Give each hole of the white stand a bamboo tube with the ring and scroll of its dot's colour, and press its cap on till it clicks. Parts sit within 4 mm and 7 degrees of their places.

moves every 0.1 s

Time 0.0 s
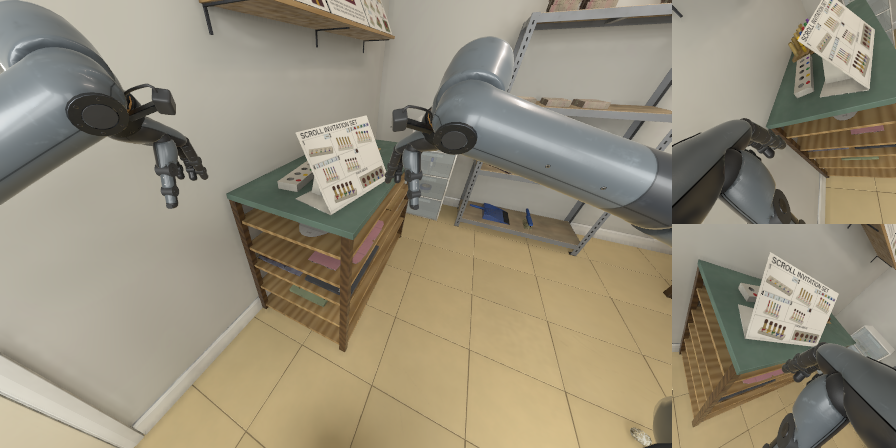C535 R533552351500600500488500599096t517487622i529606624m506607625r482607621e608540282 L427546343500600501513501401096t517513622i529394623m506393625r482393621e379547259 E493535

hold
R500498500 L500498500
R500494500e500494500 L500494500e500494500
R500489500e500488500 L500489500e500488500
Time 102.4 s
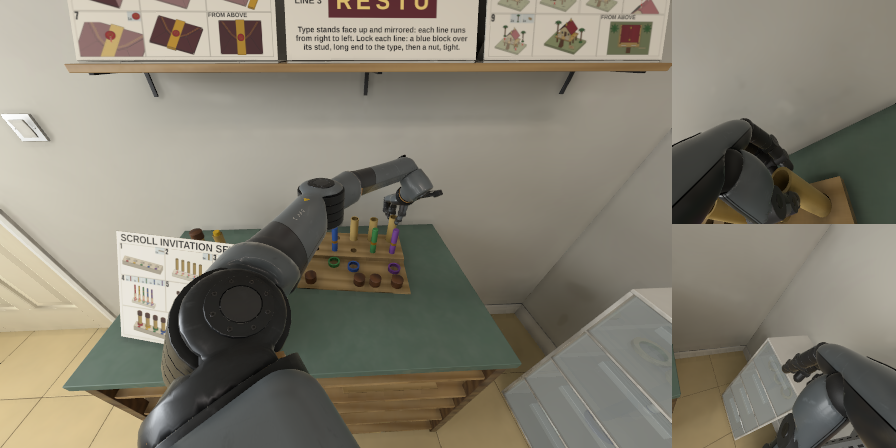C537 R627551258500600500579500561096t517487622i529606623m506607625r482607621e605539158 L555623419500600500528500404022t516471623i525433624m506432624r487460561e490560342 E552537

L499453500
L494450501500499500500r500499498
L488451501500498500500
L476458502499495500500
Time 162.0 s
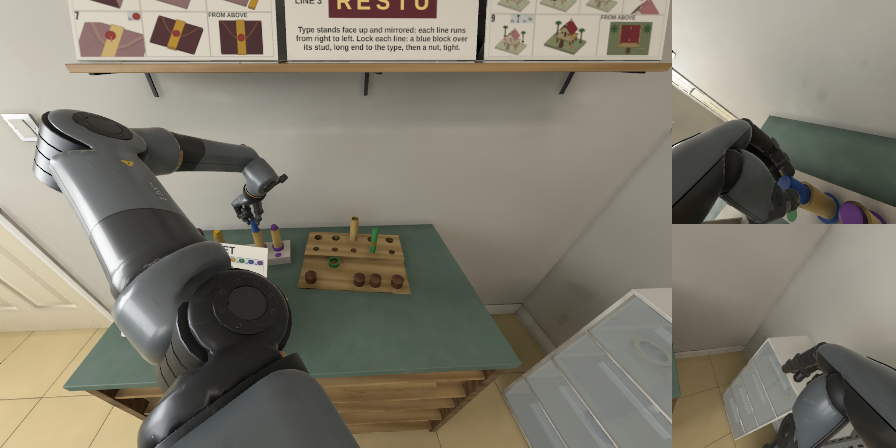C537 R627551258500600500579500561096t517487622i529606623m506607625r482607621e606539158 L427617403500600500587500451013t517469623i525439625m506439625r486457556e421527316 E552537

L500518499t500501500i500499500m500499500
L500510499t500501500i500499500m500499500
Lt500501500i500498500m500498500
Lt500502500i500498500m500498500
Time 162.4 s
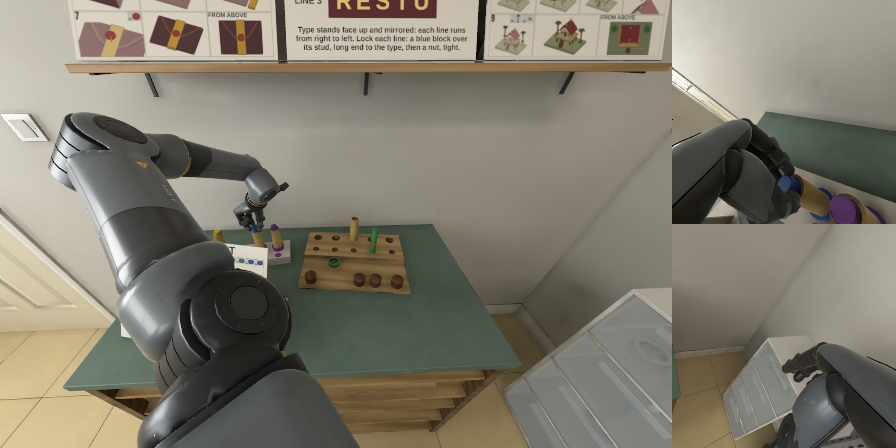C537 R627551258500600500579500561096t517487622i529606623m506607625r482607621e606539158 L427622402500600500587500451017t517471624i525437625m506437625r486457556e422528318 E552537

Lt500505500i501494500m500493500r500501502
Lt500505500r500501505
Lt500503500r500503506
Lr500502506
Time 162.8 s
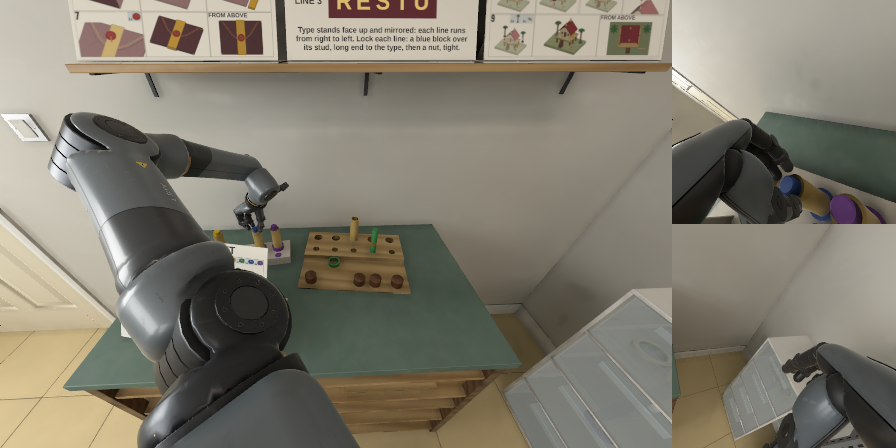C537 R627551258500600500579500561096t517487622i529606623m506607625r482607621e606539158 L427622402500600500587500451028t517476624i525431625m506431625r487459561e422528318 E552537

L500498500r500501505
L501488500r500500504
L505479501t500502500i500498500m500499500
L522481504t500505500i500495500m500495500
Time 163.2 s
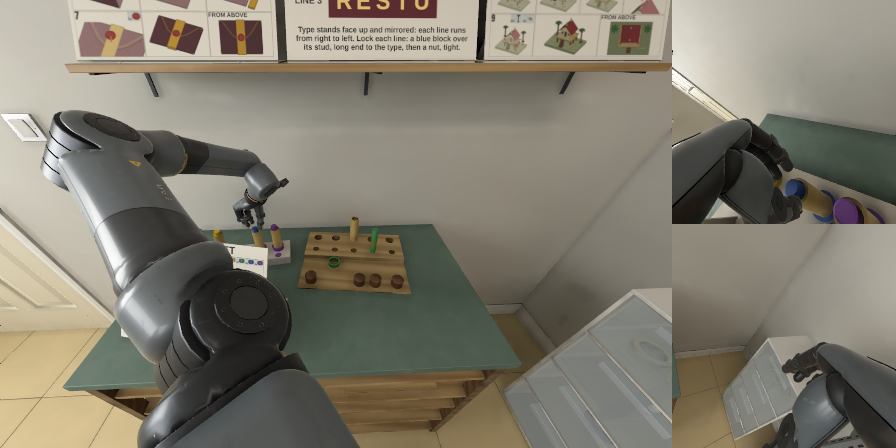C537 R627551258500600500579500561096t517487622i529606623m506607625r482607621e606539158 L428617403500600501587500451029t517476624i526431625m506430625r487460566e421527316 E552537

L540489507500501500500
L550496510
L552499511500501500500
L552500510500502500500
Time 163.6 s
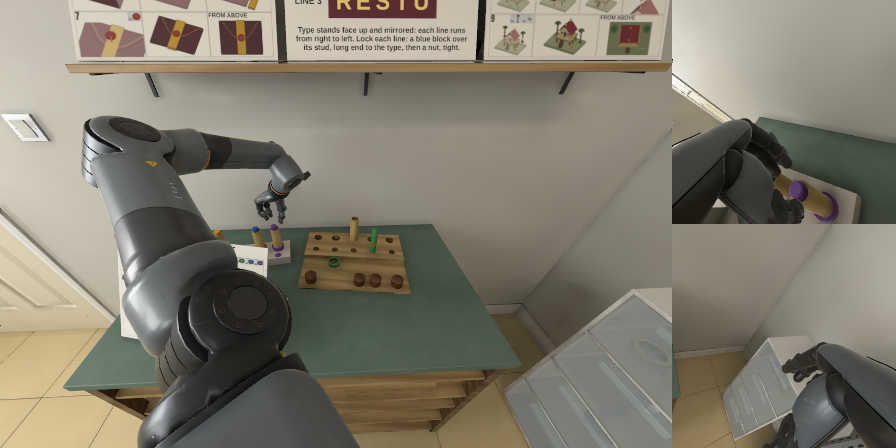C537 R627551258500600500579500561096t517487622i529606623m506607625r482607621e605539158 L448614406500600501587500450038t516480624i526426625m506426625r487460566e426531323 E552537

L552499510
L552498510500501500500
L552499510500502500500
L552500510
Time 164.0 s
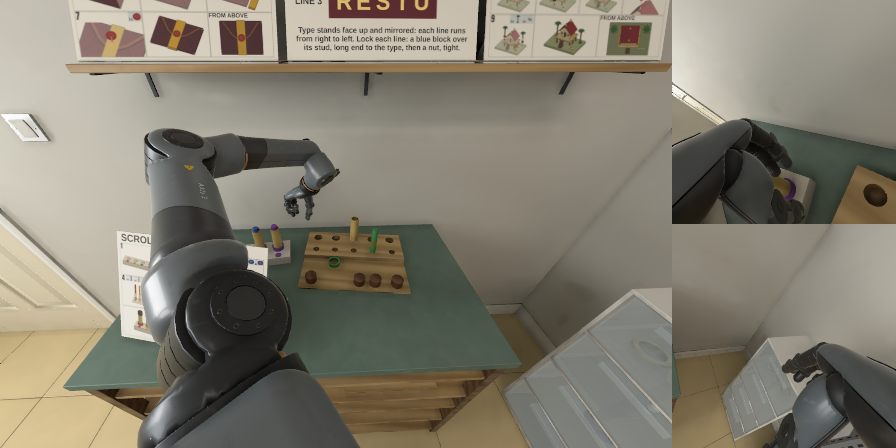C537 R627551258500600500579500561096t517487622i529606623m506607625r482607621e606539158 L471614411500600500585500448038t516481624i526426625m506426625r487460566e437537333 E552537

L552499510e534511519
L552499509500502500500
L552497510
L552499510501502500500
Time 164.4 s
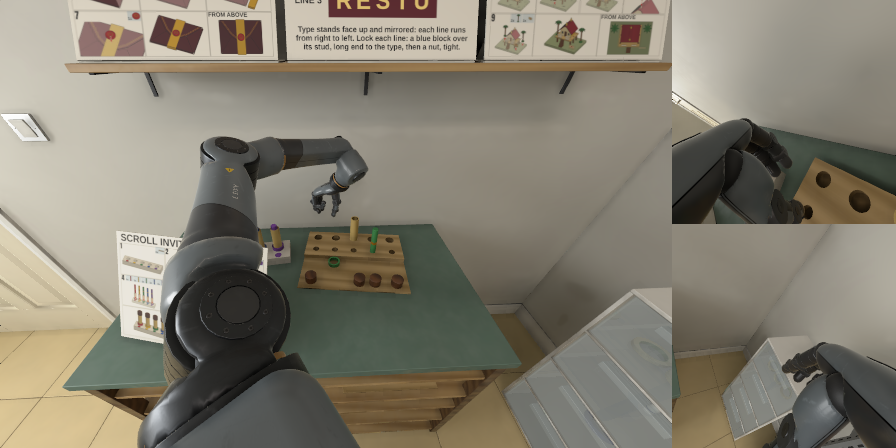C537 R627551258500600500579500561096t517487622i529606623m506607625r482607621e605539158 L494613415500600500584500447038t516481624i526426625m506426625r487460566e453542341 E552537

L552499510501502499500
L549501509
L542504508500501500500
L527509505
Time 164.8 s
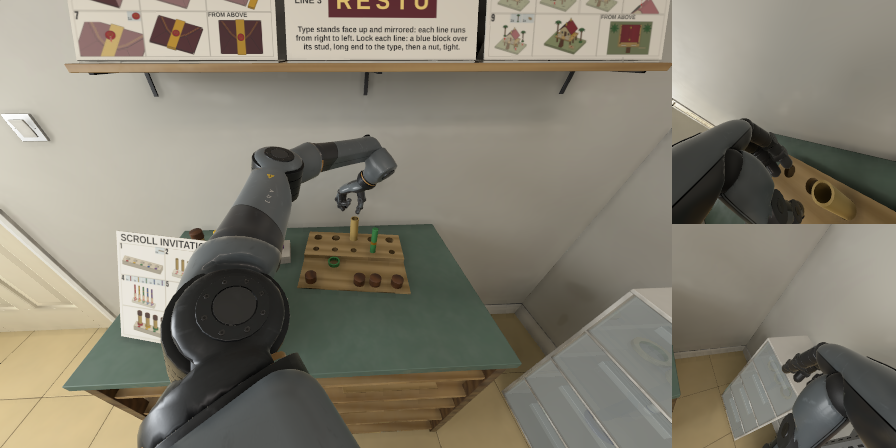C537 R627551258500600500579500561096t517487622i529606623m506607625r482607621e605539158 L515613419500600500583500445038t517481624i526426625m506426625r487460566e472548344 E552537

L511514502
L502510500
L499503500
hold
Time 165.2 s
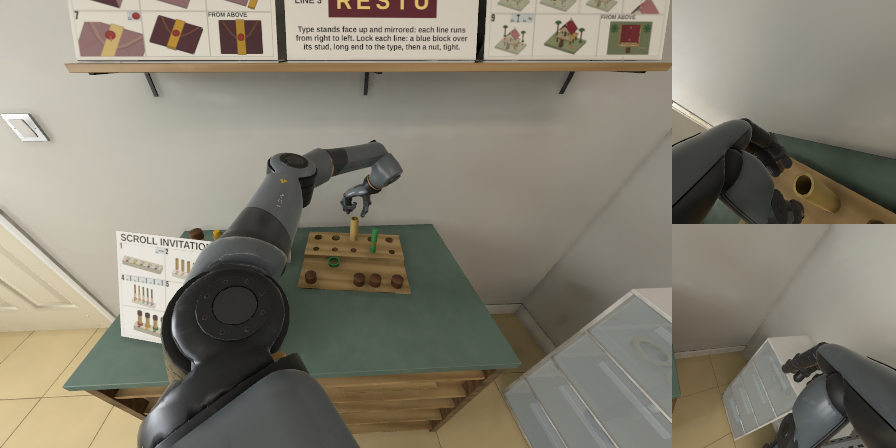C537 R627551258500600500579500561096t517487622i529606623m506607625r482607621e606539158 L518617419500600500583500445038t517481624i526426625m506426625r487460566e476550344 E552537

hold
L500507503
L500514507
L500518507
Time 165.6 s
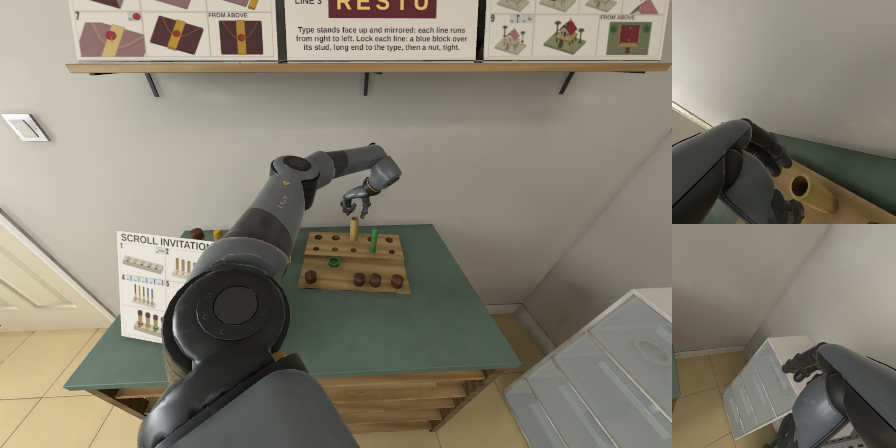C537 R627551258500600500579500561096t517487622i529606623m506607625r482607621e605539159 L518620421501600500583500445038t517481624i526426625m506426625r487460566e478552345 E552537

L500519504
L499517501
L500513499t500496500i500504500m500504500
L500507500t500490500i499510500m500510500
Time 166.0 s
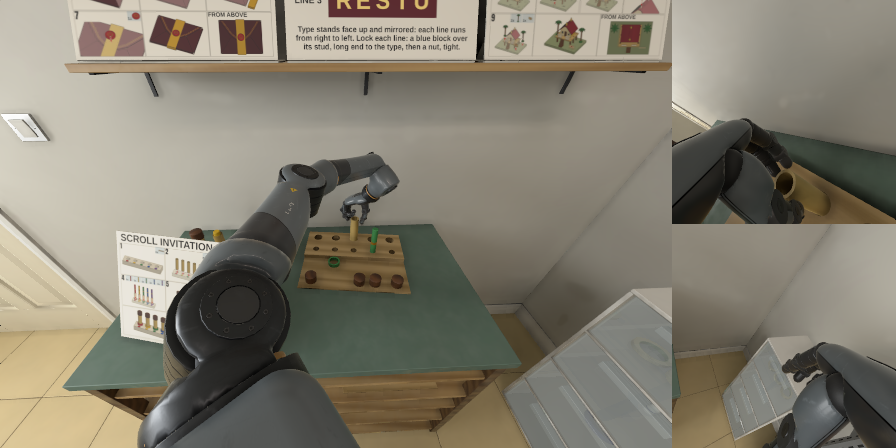C537 R627551258500600500579500561096t517487622i529606623m506607625r482607621e605539158 L518628422501600500583500445037t517480624i526427625m506426625r487460566e480556344 E552537

L500503500t500495499i500503499m500502499
L500501500t501485497i499507498m500507497r500500499
Lt503474492i499512496m500512495r500500497
Lt504466487i499518494m500517493
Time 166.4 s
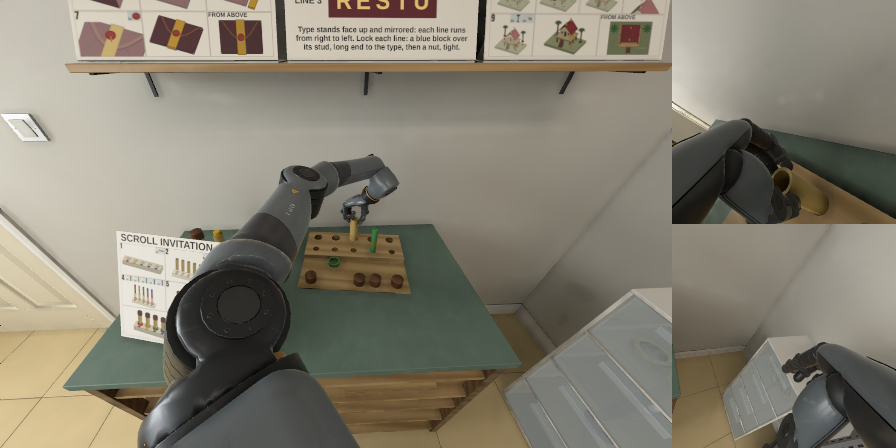C537 R627551258500600500579500561096t517487622i529606623m506607625r482607621e606539158 L518629422501600500583500445024t516472623i525432624m506431624r487460565e480556344 E552537

Lt504468488i499517495r500500497
L500498500i499517495r500500497
L500488500
L500475500t505469487r500500497
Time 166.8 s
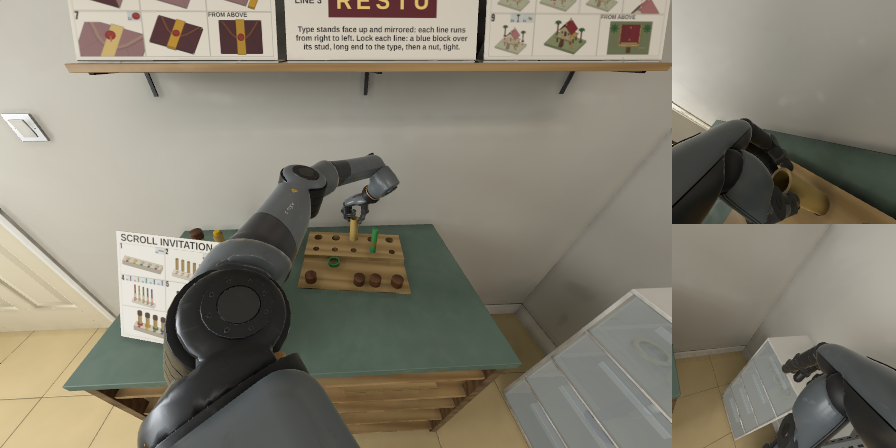C537 R627551258500600500579500561096t517487622i529606623m506607625r482607621e605539158 L518627422501600500583500445023t516472623i525433624m506432624r487460561e480555344 E552537

L499461499
L500451499r500499497
L500447500
L498448499500500500500
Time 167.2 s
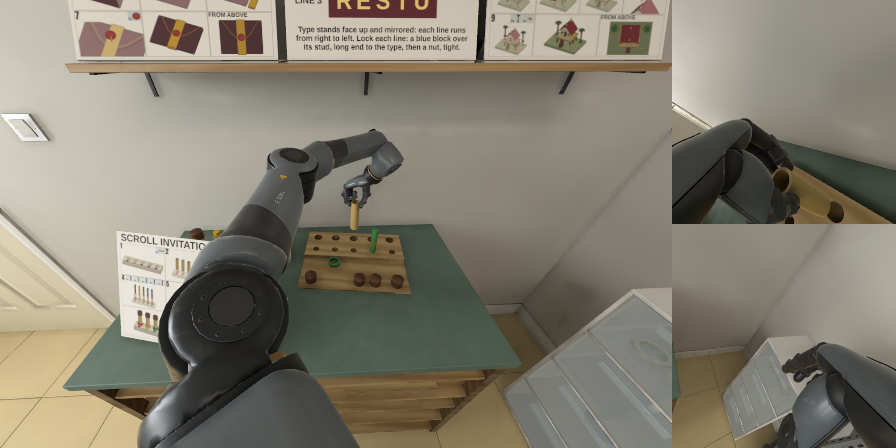C537 R627551258500600500579500561096t517487622i529606623m506607625r482607621e606539159 L518607422501600501583500444023t516471623i525433624m506432624r487459558e477546344 E552537

L486457497r500499499
L470468494
L456482491500499500500
L449493490r500499499
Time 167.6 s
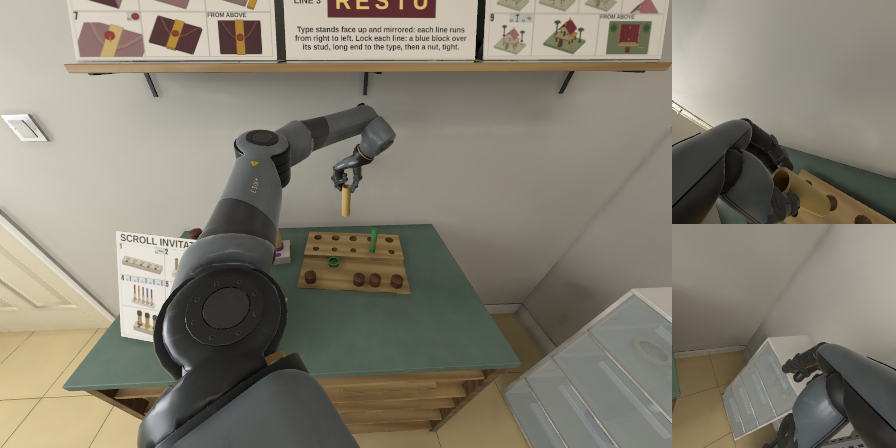C537 R627551258500600500579500561096t517487622i529606623m506607625r482607621e605539158 L506592420501600502583500445023t516471623i525433624m506432624r487458557e463539342 E552537

L447498489499498500500
L448498489
L448498489499499500500
L447498489499499500500
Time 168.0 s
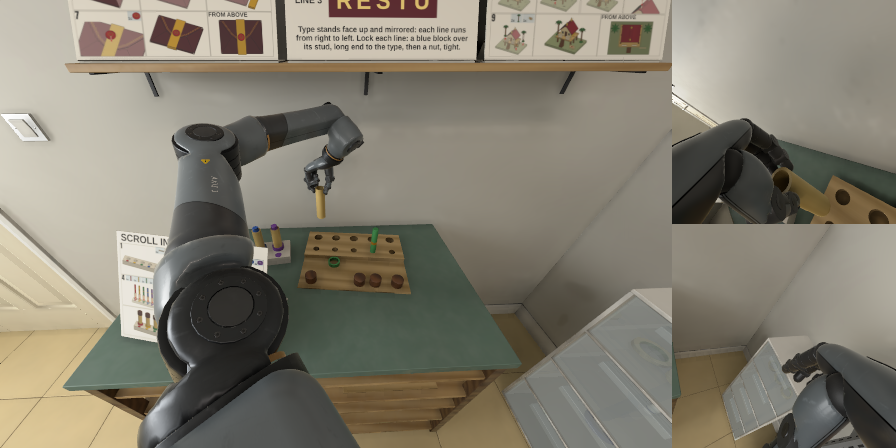C537 R627551258500600500579500561096t517487622i529606623m506607625r482607621e605539158 L483591415501600501584500446023t516471623i525433624m506432624r486457557e443535335 E552537

L447498488499498500500
L447498488
L447498489500499500500
L448498489500499500500
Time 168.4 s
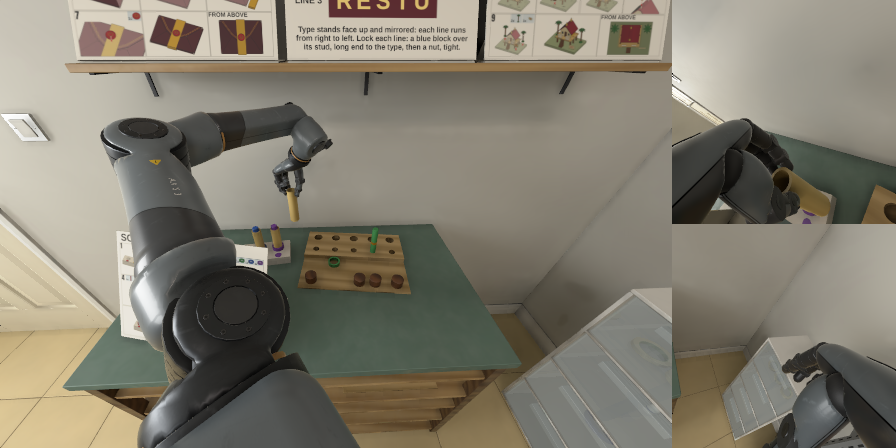C537 R627551258500600500579500561096t517487622i529606623m506607625r482607621e606539158 L460591410501600501585500448023t516471623i525433624m506432624r486457557e428530324 E552537

L448497489500498500500
L447497489e478495474
L447498489499499500500e479498474
L448498489499499500500
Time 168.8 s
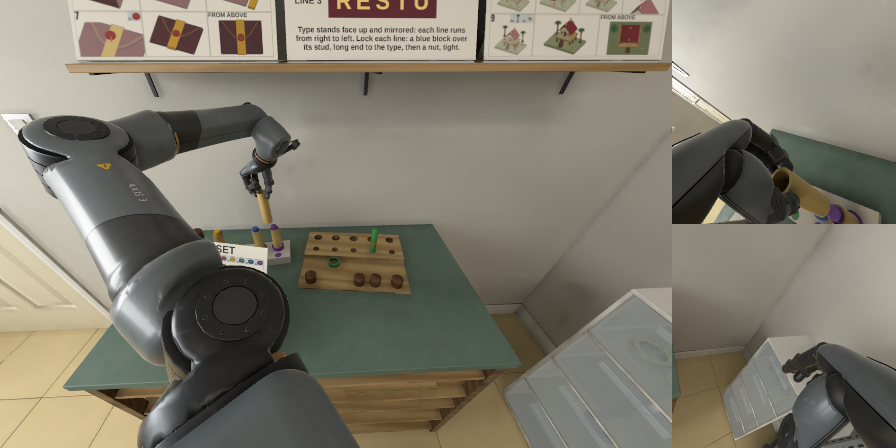C537 R627551258500600500579500561096t517487622i529606623m506607625r482607621e606539159 L437590405501600501586499449023t516471623i525433624m506432624r486457557e418528313 E552537

L447498489500498500500
L449500489
L459508491500499500500
L470519494
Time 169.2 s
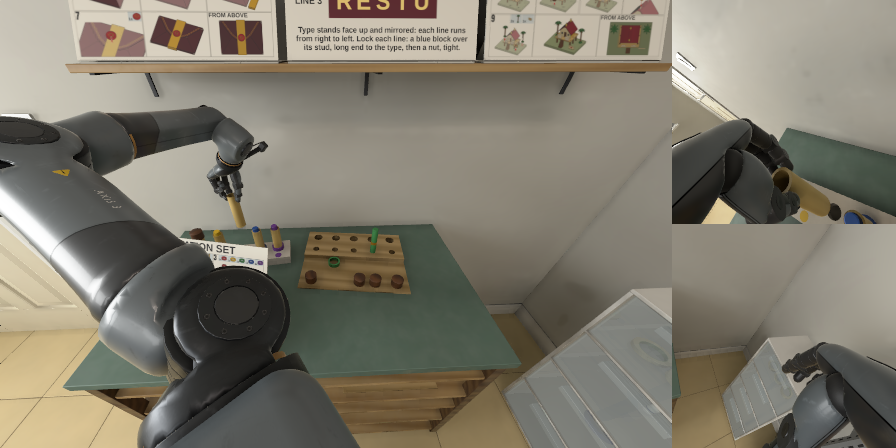C537 R627551258500600500579500561096t517487622i529606623m506607625r482607621e606539159 L415591401501600500587499451023t516471623i525433624m506432624r486457557e413526303 E552537

L484529497e497505498
L495535499
L500537500
L500535500
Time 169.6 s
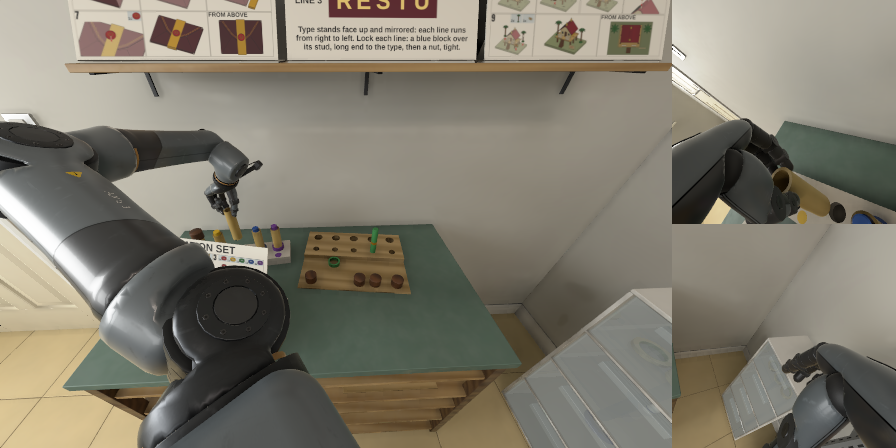C537 R627551258500600500579500561096t517487622i529606623m506607625r482607621e606539158 L411606400501600500587499451023t516471623i525433624m506432624r486457557e413528305 E552537

L500529500
L500521499
L500512499
L500505500
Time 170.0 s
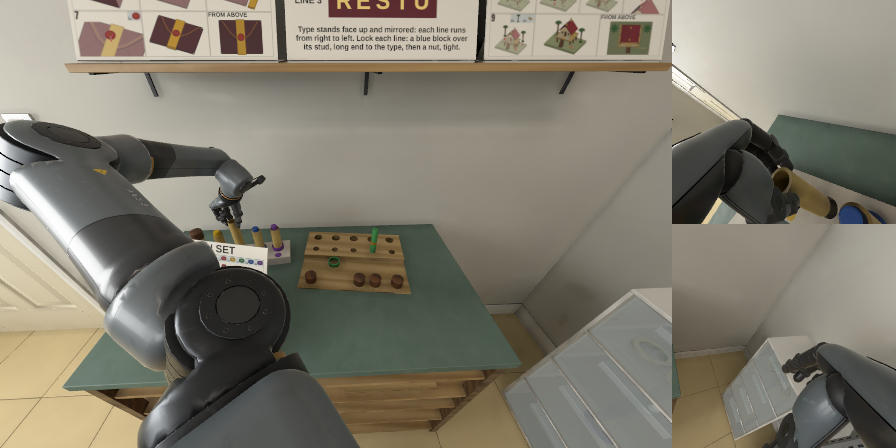C537 R627551258500600500579500561096t517487622i529606623m506607625r482607621e606539158 L411616400501600500587499451023t516471623i525433624m506432624r486457557e415528309 E552537

L500502500
hold
hold
L500499500
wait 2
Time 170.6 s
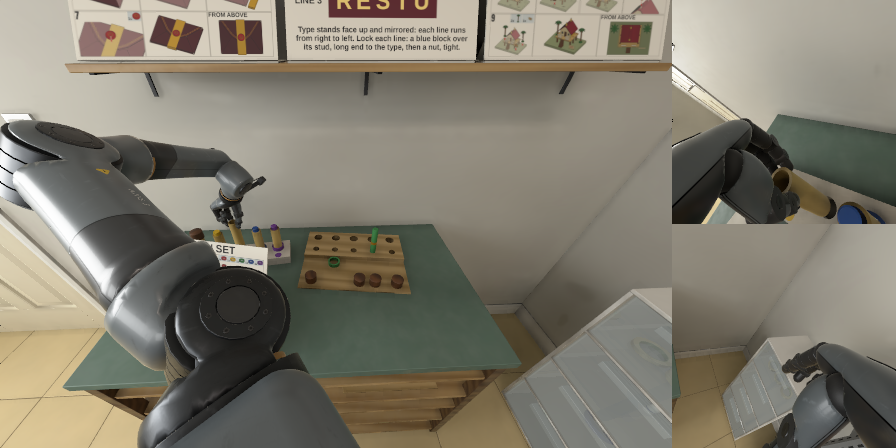C537 R627551258500600500579500561096t517487622i529606623m506607625r482607621e606539158 L411616400501600500587499451023t516471623i525433624m506432624r486457557e415528309 E552537

L500505499501499500500t506469487m500516494
L501511499502499500500
L501512500
L500510500
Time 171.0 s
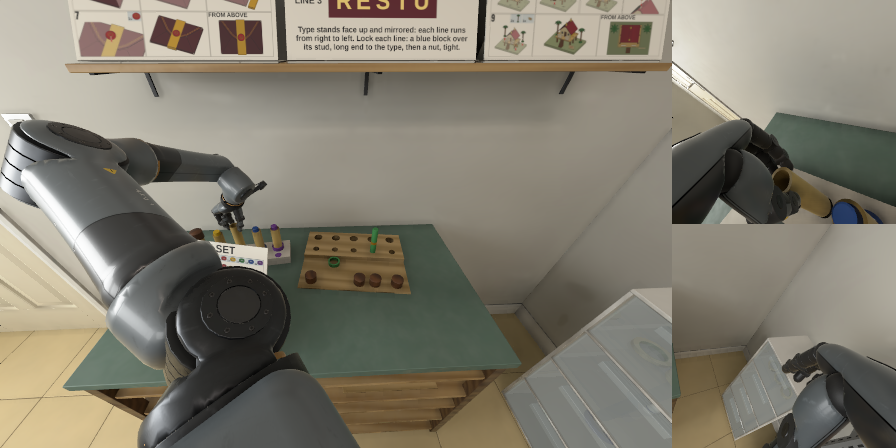C537 R627551258500600500579500561096t517487622i529606623m506607625r482607621e606539158 L411621400501600502588500452023t517471623i525433624m506432624r486457557e416529310 E552537

L500510500
L500510500
L500511500
L500512500
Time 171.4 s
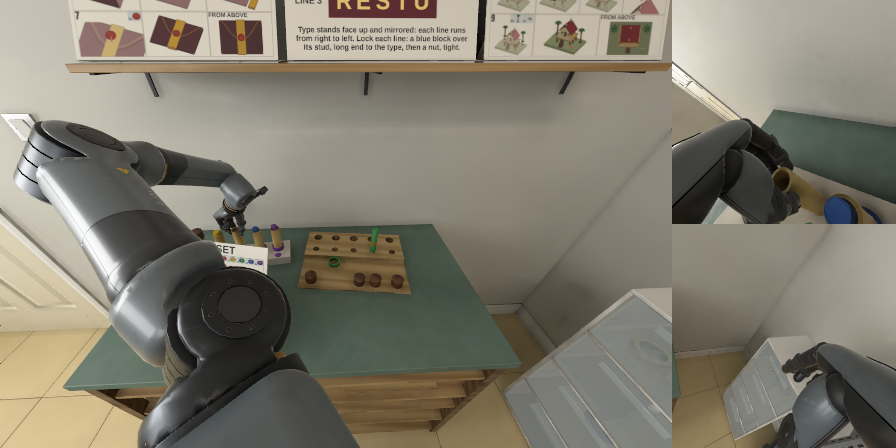C537 R627551258500600500579500561096t517487622i529606623m506607625r482607621e606539158 L411625400501600502588500452023t517471623i525433624m506432624r486457557e417529313 E552537

L500508500
hold
hold
L500499499
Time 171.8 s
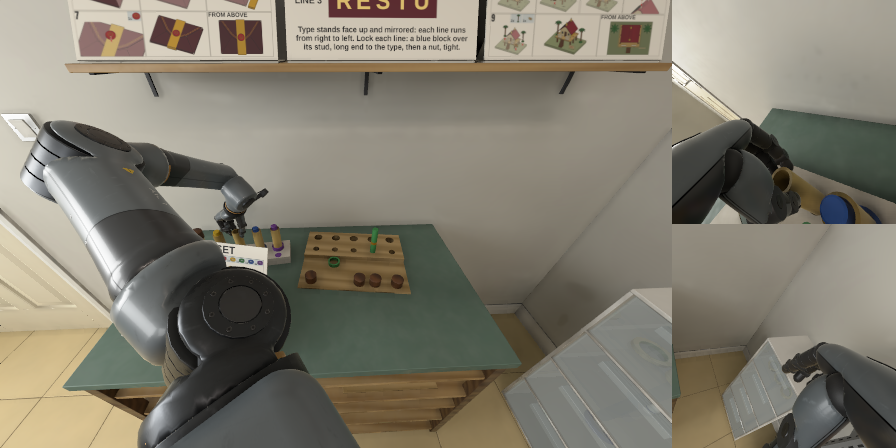C537 R627551258500600500579500561096t517487622i529606623m506607625r482607621e606539158 L411627400501600502588500452023t517471623i525432624m506432624r486457557e418530314 E552537

hold
hold
L500501500t502484495i499509498m500508498
L500502500t499500500i500501500m500501500e499503500
Lt500501500i500499500m500499500e498503499
